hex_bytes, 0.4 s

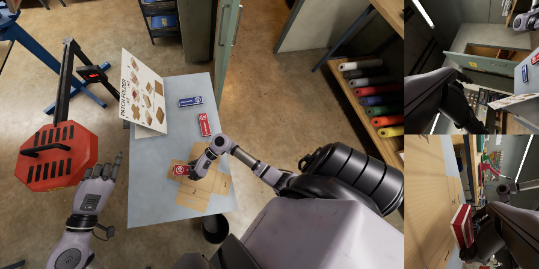R -61 758 101, -78 62 -2, -5 -10 -99, 32, tips 15 13 125, 23 73 126, 5 45 63, -12 43 56, -28 40 51. L -299 484 77, -31 51 80, -61 54 -58, 71, tips 15 12 123, 26 -105 125, 5 -43 74, -11 -40 66, -27 -37 59. Base. Camera 839, 0 93 36, 100 0 0

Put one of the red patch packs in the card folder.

800800800800800800D3C80080080080080080080080080080080080080080080080080080080080080040F8008008008008008008008008008008008008008008007308E65D3
